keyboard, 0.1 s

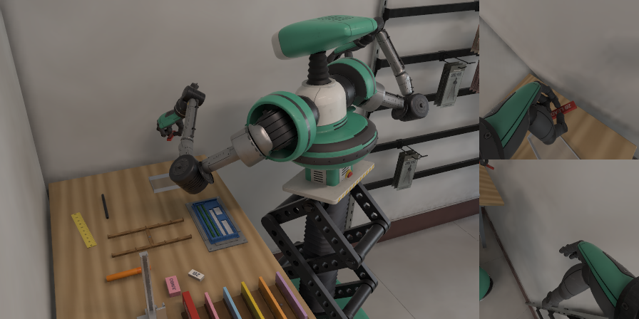R 395 583 1695, 0 100 0, -79 0 62, 96, tips 15 -12 123, 21 106 124, 4 106 125, -13 107 122, -28 104 102. L -252 769 1503, 2 98 19, 99 0 -11, 4, tips 18 -33 106, 19 -59 109, 7 -44 64, -10 -42 57, -22 -41 52. Base. Camera 901, 0 50 87, 100 -1 0

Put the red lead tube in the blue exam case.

L> f11 x4
